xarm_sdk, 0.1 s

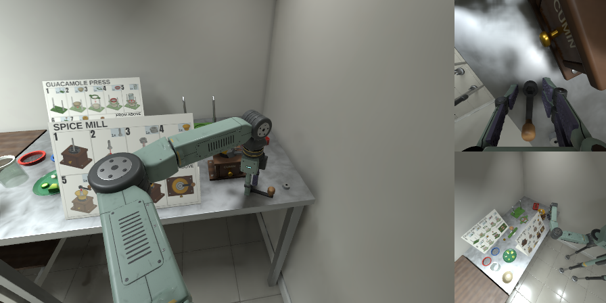R 725 -151 23, 0 0 -100, 88 -47 0, 45. Base. Head -7 37. Camera 243 -11 542, 80 -10 -60, -12 -99 0
arm.set_servo_cartesian([725.2, -150.6, 22.8, -179.8, -0.1, 61.9])
arm.set_gripper_position(315)
base.move(0.0, 0.0, 0.0)
head.move(-7.0, 36.6)

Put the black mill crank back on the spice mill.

arm.set_servo_cartesian([725.2, -150.6, 20.8, -179.9, -0.1, 61.9])
base.move(-0.1, 0.0, 0.0)
